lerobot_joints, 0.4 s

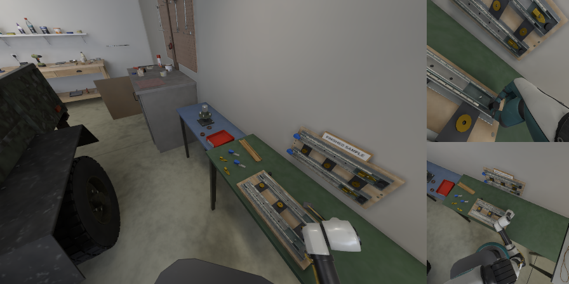R joints -10 18 115 -13 -82 55, 365 -381 42, 0 -1 -100, 65 -76 1, 4, tips 16 34 124, 15 62 125, 7 45 63, -10 43 56, -22 42 51. Torso joints 445. Base. Camera 73 13 698, 75 16 -64, 20 -98 0
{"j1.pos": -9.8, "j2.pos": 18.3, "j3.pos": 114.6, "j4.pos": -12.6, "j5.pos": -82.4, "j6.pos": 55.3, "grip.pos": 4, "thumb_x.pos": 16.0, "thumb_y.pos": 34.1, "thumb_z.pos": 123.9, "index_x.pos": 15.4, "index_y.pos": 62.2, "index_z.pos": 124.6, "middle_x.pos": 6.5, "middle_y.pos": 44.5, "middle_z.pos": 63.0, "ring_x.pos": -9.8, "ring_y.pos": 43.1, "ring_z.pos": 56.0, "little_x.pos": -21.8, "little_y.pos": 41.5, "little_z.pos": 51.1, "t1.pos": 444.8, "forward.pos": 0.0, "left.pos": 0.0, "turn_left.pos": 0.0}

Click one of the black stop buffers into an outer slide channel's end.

{"j1.pos": -10.1, "j2.pos": 17.8, "j3.pos": 111.7, "j4.pos": -12.5, "j5.pos": -79.5, "j6.pos": 56.0, "grip.pos": 0, "thumb_x.pos": 19.4, "thumb_y.pos": 65.3, "thumb_z.pos": 109.1, "index_x.pos": 21.5, "index_y.pos": 32.6, "index_z.pos": 110.3, "middle_x.pos": 6.5, "middle_y.pos": 44.6, "middle_z.pos": 63.0, "ring_x.pos": -10.0, "ring_y.pos": 42.5, "ring_z.pos": 55.6, "little_x.pos": -21.1, "little_y.pos": 40.8, "little_z.pos": 51.7, "t1.pos": 444.5, "forward.pos": 0.0, "left.pos": 0.0, "turn_left.pos": 0.0}
